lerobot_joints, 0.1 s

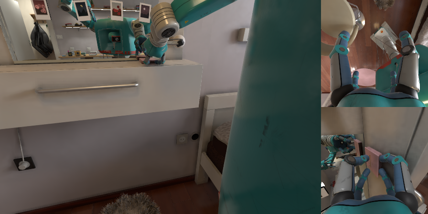R joints 63 100 -82 109 -150 58 146, 490 -632 196, 60 -59 -53, 22 77 -60, 36, tips 0 -25 123, 24 0 123, 0 24 123, -25 0 123. L joints 117 25 -63 82 -64 104 -2, 353 -30 395, 0 0 -100, 0 -100 0, 126, tips 0 73 123, 73 0 123, 0 -73 123, -73 0 123. Torso joints 469. Camera 123 -79 264, 46 -79 -40, -86 -51 0
{"right_j1.pos": 62.8, "right_j2.pos": 99.7, "right_j3.pos": -81.7, "right_j4.pos": 109.3, "right_j5.pos": -149.6, "right_j6.pos": 58.3, "right_j7.pos": 145.7, "right_grip.pos": 28, "right_thumb_x.pos": 0.0, "right_thumb_y.pos": -25.1, "right_thumb_z.pos": 123.4, "right_index_x.pos": 24.2, "right_index_y.pos": 0.0, "right_index_z.pos": 123.0, "right_middle_x.pos": 0.0, "right_middle_y.pos": 24.0, "right_middle_z.pos": 122.7, "right_ring_x.pos": -24.6, "right_ring_y.pos": 0.0, "right_ring_z.pos": 123.1, "left_j1.pos": 116.7, "left_j2.pos": 25.0, "left_j3.pos": -62.9, "left_j4.pos": 82.1, "left_j5.pos": -64.3, "left_j6.pos": 104.0, "left_j7.pos": -1.8, "left_grip.pos": 100, "left_thumb_x.pos": 0.0, "left_thumb_y.pos": 72.7, "left_thumb_z.pos": 123.1, "left_index_x.pos": 72.8, "left_index_y.pos": 0.0, "left_index_z.pos": 123.1, "left_middle_x.pos": 0.0, "left_middle_y.pos": -72.8, "left_middle_z.pos": 123.1, "left_ring_x.pos": -72.8, "left_ring_y.pos": 0.0, "left_ring_z.pos": 123.1, "t1.pos": 468.8}

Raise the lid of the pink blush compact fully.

{"right_j1.pos": 62.7, "right_j2.pos": 98.1, "right_j3.pos": -81.5, "right_j4.pos": 104.7, "right_j5.pos": -148.9, "right_j6.pos": 55.8, "right_j7.pos": 143.9, "right_grip.pos": 29, "right_thumb_x.pos": 0.0, "right_thumb_y.pos": -24.8, "right_thumb_z.pos": 123.7, "right_index_x.pos": 24.8, "right_index_y.pos": 0.0, "right_index_z.pos": 122.6, "right_middle_x.pos": 0.0, "right_middle_y.pos": 25.4, "right_middle_z.pos": 123.1, "right_ring_x.pos": -24.9, "right_ring_y.pos": 0.0, "right_ring_z.pos": 123.2, "left_j1.pos": 116.8, "left_j2.pos": 24.8, "left_j3.pos": -63.0, "left_j4.pos": 81.9, "left_j5.pos": -64.3, "left_j6.pos": 104.0, "left_j7.pos": -1.9, "left_grip.pos": 100, "left_thumb_x.pos": 0.0, "left_thumb_y.pos": 72.7, "left_thumb_z.pos": 123.1, "left_index_x.pos": 72.8, "left_index_y.pos": 0.0, "left_index_z.pos": 123.1, "left_middle_x.pos": 0.0, "left_middle_y.pos": -72.8, "left_middle_z.pos": 123.1, "left_ring_x.pos": -72.8, "left_ring_y.pos": 0.0, "left_ring_z.pos": 123.1, "t1.pos": 468.7}
